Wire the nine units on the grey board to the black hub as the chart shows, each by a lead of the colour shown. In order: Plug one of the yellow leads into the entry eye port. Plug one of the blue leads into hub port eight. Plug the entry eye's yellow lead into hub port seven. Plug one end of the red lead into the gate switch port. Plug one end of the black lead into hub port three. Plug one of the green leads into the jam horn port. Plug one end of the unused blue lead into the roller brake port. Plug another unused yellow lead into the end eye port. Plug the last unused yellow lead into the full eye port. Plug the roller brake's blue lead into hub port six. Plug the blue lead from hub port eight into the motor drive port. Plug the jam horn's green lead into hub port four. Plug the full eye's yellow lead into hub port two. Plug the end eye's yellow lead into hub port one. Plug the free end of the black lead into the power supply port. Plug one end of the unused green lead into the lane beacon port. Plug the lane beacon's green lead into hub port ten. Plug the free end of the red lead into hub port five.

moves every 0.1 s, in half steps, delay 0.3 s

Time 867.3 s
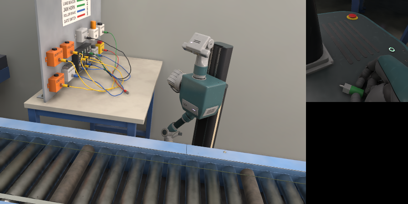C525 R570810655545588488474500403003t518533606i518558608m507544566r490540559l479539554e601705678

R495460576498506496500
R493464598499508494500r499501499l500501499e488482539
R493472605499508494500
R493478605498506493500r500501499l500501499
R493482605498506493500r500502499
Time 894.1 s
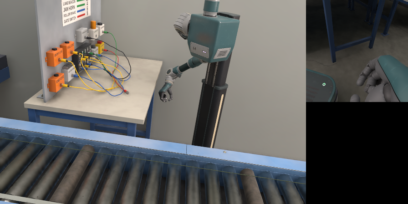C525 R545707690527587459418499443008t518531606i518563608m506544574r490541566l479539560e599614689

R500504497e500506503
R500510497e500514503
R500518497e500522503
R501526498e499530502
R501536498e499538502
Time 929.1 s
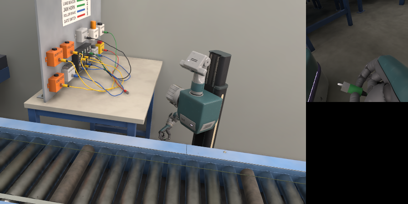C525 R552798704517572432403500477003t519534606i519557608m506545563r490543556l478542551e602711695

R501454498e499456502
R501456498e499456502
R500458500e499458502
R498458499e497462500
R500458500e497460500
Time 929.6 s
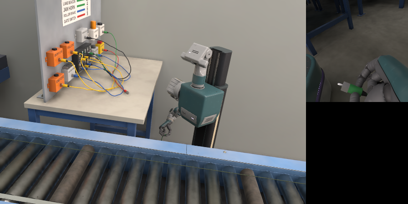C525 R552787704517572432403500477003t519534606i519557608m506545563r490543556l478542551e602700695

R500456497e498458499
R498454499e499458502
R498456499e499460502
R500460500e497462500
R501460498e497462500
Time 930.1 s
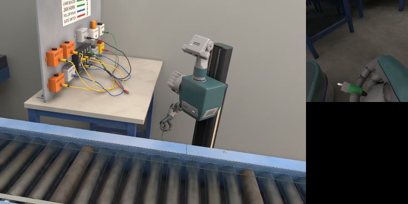C525 R552776703517572432403500477003t519534606i519557608m506545563r490543556l478542551e602689695

R501462498e497462500
R501462498e497462500
R498460499e496462502
R498458499e497460500
R498458499e497460500
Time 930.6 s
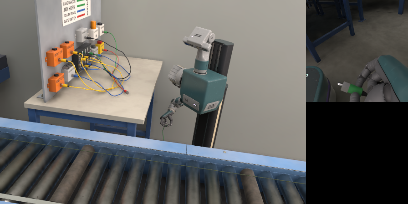C525 R552766704517572432403500477003t519534606i519557608m506545563r490543556l478542551e602679695

R501456498e499458502
R501458498e499458502
R500458497e497460500
R498460499e496462499
R498462499e494464501
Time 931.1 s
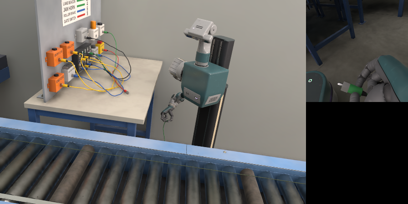C525 R552755704517572432403500477003t519534606i519557608m506545563r490543556l478542551e602668695

R500470500e492468501
R500476497e492474501
R500482497e494482501
Re497492500
R500494500
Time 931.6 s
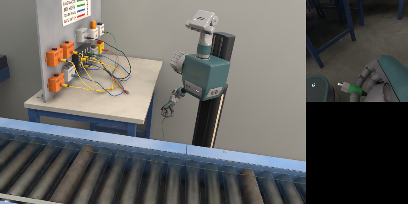C525 R552746704517572432403500477003t519534606i519557608m506545563r490543556l478542551e601659695

hold
hold
hold
hold
hold
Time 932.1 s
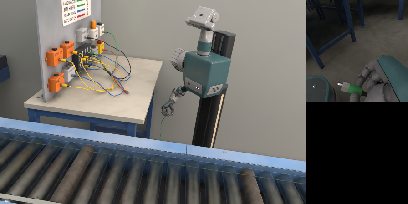C525 R552744704517572432403500477003t519534606i519557608m506545563r490543556l478542551e601658695

hold
hold
hold
hold
hold
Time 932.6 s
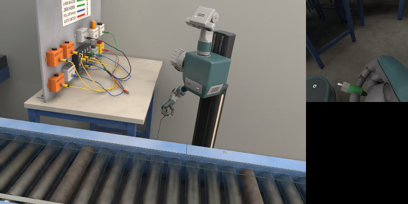C525 R552744704517572432403500477003t519534606i519557608m506545563r490543556l478542551e601658695

hold
hold
hold
hold
hold
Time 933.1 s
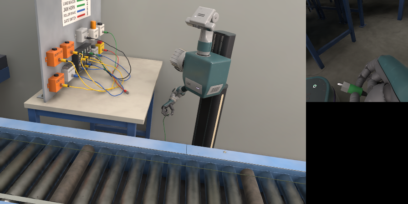C525 R552744704517572432403500477003t519534606i519557608m506545563r490543556l478542551e601658695

hold
hold
hold
hold
hold
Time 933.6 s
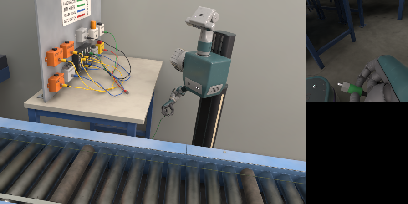C525 R552744704517572432403500477003t519534606i519557608m506545563r490543556l478542551e601658695

hold
hold
hold
hold
hold
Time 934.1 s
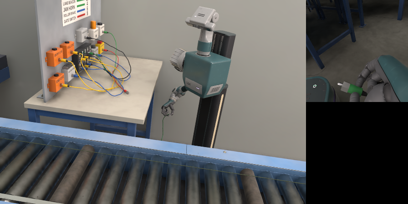C525 R552744704517572432403500477003t519534606i519557608m506545563r490543556l478542551e601658695

hold
hold
hold
hold
hold
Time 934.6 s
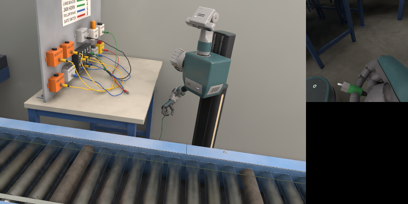C525 R552744704517572432403500477003t519534606i519557608m506545563r490543556l478542551e601658695

hold
hold
hold
Rt500515492
hold
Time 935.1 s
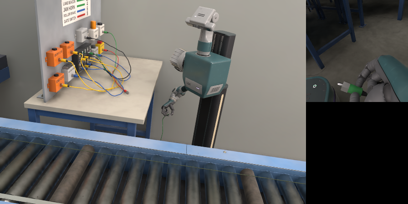C525 R552744704517572432403500477003t519534606i519557608m506545563r490543556l478542551e601658695

hold
hold
hold
hold
R502498494493510500500
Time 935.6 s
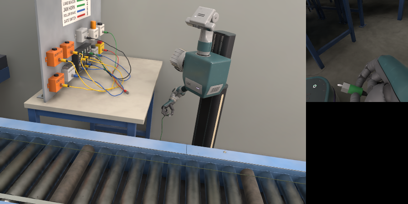C525 R552744704517572432403500477003t518534607i519557608m506545563r490543556l478542551e601658695

R503498490484518501500
R504498488480524500500
R503498487478526499500
R504498485477528497500
R504498485476526499500
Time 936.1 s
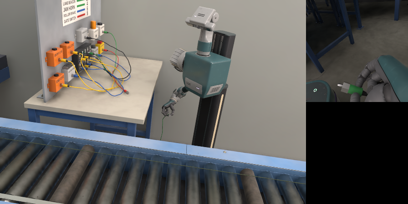C525 R552744702511566426401499485003t518534607i519557608m506545563r490543556l478542551e601660692

R504498485478524499500
R504500488483522499500
R503500492490514500500
hold
hold
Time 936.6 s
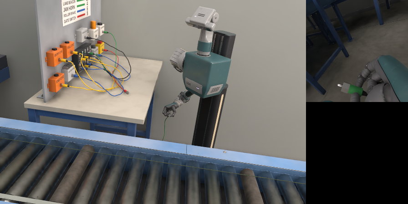C525 R552743699493550414400500508003t518534607i519557608m506545563r490543556l478542551e602664687

hold
R500498497
R500494497
R500486497e496486505
R501476498e494474505
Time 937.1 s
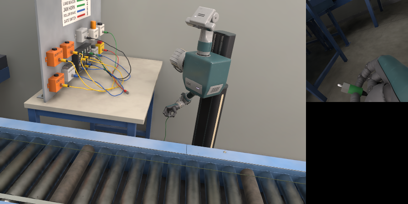C525 R552743698489547413401500512003t518534607i519557608m506545563r490543556l478542551e602664686

R501466498500500500500e494466505
R500460497e496462502
R498450499e500456503
R498444499e504450501
R498446499e504452501
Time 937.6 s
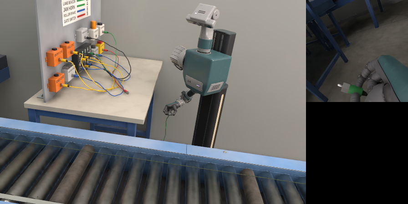C525 R553737698489547412401500512003t518534607i519557608m506545563r490543556l478542551e602657687

R500452497t502515491e500456500
R500454497e499456502
R500456497e496458502
R501456498e496458502
R501454498e496458502
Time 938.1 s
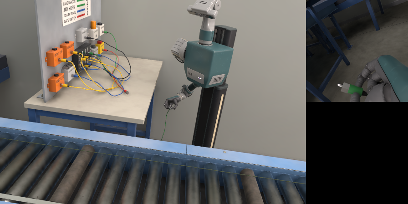C525 R552724698489547413401500512003t518534607i519557608m506545563r490543556l478542551e604645687

R500452497e496456502
R500452497e496456502
R498452499e496456502
R498452499e498456503
R500456497e498458503
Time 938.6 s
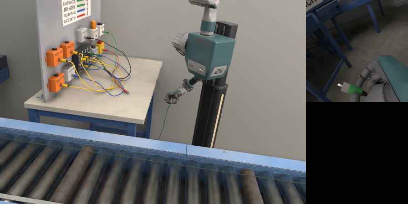C525 R552712698489547413401500512003t519534607i519557608m506545563r490543556l478542551e604633687

R500460497e495460504
R500458497e496460502
R500454497e496458502
R501454498e496456502
R501454498e496456502
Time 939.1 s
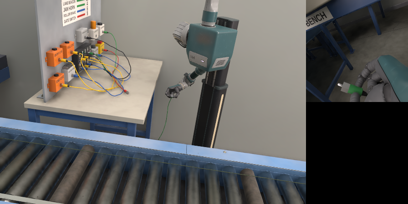C525 R552701698489547413401500512003t519534607i519557608m506545563r490543556l478542551e603621687

R498454499e498456503
R500456497e498458503
R500456497e496458502
R500454497e496458502
R500454497e496458502
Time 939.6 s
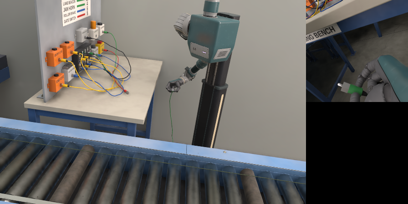C525 R552689698489547413401500512003t519534606i519557608m506545563r490543556l478542551e604610687

R500458497e493460502
R500466497e486464505
R498476499e488474506
R498486499e492488504
hold
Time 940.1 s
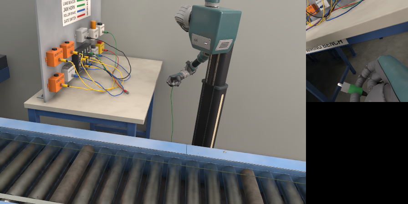C525 R553678698489547413401500512003t519534606i519557608m506545563r490543556l478542551e603599687

hold
hold
hold
hold
hold
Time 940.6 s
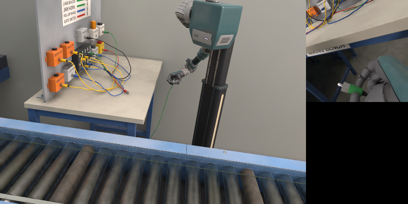C525 R552676698489547412401500512003t519534606i519557608m506545563r490543556l478542551e602597687

hold
hold
hold
hold
hold
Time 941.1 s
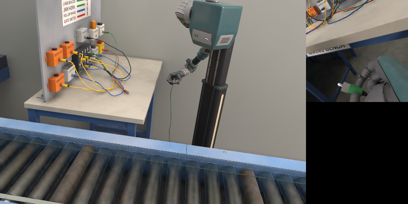C525 R552676698489547412401500512003t519534606i519557608m506545563r490543556l478542551e602597687

hold
hold
hold
hold
hold
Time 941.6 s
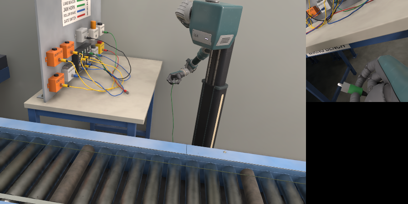C525 R552676698489547412401500512003t519534606i519557608m506545563r490543556l478542551e602597687

hold
hold
hold
hold
hold
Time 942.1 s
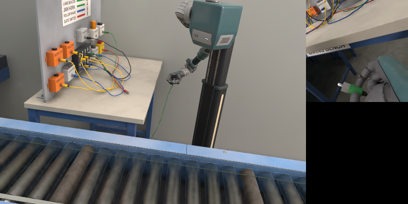C525 R552676698489547412401500512003t519534606i519557608m506545563r490543556l478542551e602597687

hold
hold
hold
hold
hold
